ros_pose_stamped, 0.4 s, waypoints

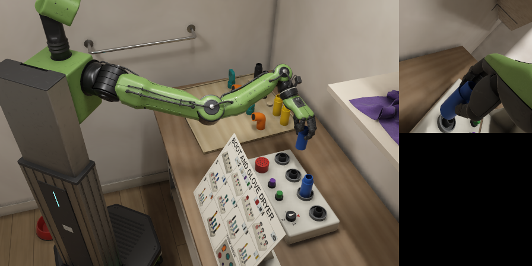R 291 -792 217, -21 -17 -96, -54 -80 26, 30, tips 15 24 124, 24 69 125, 7 68 124, -10 43 56. Base. Camera -831 -908 1187, 68 31 -67, 41 -91 -2
pose: {position: {x: 0.2906, y: -0.7918, z: 0.2173}, orientation: {x: 0.947, y: -0.292, z: -0.079, w: 0.111}}
gripper: {position: 0.0301}
thumb: {thumb_x: 0.0149, thumb_y: 0.0235, thumb_z: 0.1241}
index: {index_x: 0.0240, index_y: 0.0689, index_z: 0.1254}
middle: {middle_x: 0.0066, middle_y: 0.0683, middle_z: 0.1242}
ring: {ring_x: -0.0100, ring_y: 0.0426, ring_z: 0.0558}
base: {forward: 0.0000, left: 0.0000, turn_left: 0.000}

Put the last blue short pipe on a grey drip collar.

pose: {position: {x: 0.2366, y: -0.7941, z: 0.1745}, orientation: {x: 0.883, y: -0.452, z: -0.069, w: 0.107}}
gripper: {position: 0.0158}
thumb: {thumb_x: 0.0199, thumb_y: 0.0629, thumb_z: 0.1072}
index: {index_x: 0.0210, index_y: 0.0468, index_z: 0.1173}
middle: {middle_x: 0.0058, middle_y: 0.0513, middle_z: 0.1172}
ring: {ring_x: -0.0100, ring_y: 0.0423, ring_z: 0.0562}
